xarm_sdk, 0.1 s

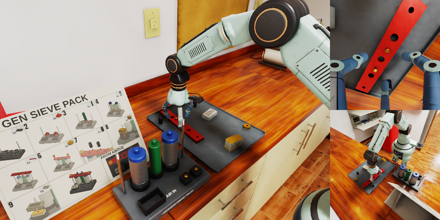R 595 19 48, 0 -1 -100, 15 99 -1, 77, tips 0 -46 146, 41 23 147, -40 23 146. Base. Camera 98 545 570, 62 -56 -55, -68 -73 -2
arm.set_servo_cartesian([595.0, 18.6, 47.5, -179.3, -0.1, 171.1])
arm.set_gripper_position(461)
arm.move_thumb(0.0, -46.4, 146.1)
arm.move_index(40.6, 23.1, 146.6)
arm.move_middle(-40.2, 23.3, 146.3)
base.move(0.0, 0.0, 0.0)

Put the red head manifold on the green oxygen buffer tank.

arm.set_servo_cartesian([595.0, 18.6, 26.5, -179.3, 0.0, 171.6])
arm.set_gripper_position(462)
arm.move_thumb(0.0, -46.6, 146.1)
arm.move_index(40.9, 23.2, 146.6)
arm.move_middle(-40.5, 23.4, 146.3)
base.move(-0.2, -0.1, 0.0)
